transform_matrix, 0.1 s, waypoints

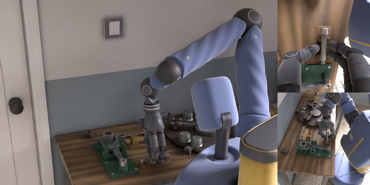R 395 -74 32, -14 7 -99, -90 40 16, 23, tips 0 -23 177, 15 22 179, -15 22 178. Camera -588 951 877, 67 -64 -38, -70 -72 -1
matrix: -0.404 -0.904 -0.142 0.395 -0.915 0.398 0.065 -0.074 -0.002 0.156 -0.988 0.032; gripper: 0.023; thumb: 0.000 -0.023 0.177; index: 0.015 0.022 0.179; middle: -0.015 0.022 0.178

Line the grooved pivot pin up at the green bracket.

matrix: -0.403 -0.904 -0.141 0.395 -0.915 0.398 0.065 -0.074 -0.002 0.156 -0.988 0.033; gripper: 0.011; thumb: 0.000 -0.015 0.177; index: 0.015 0.021 0.179; middle: -0.015 0.014 0.178
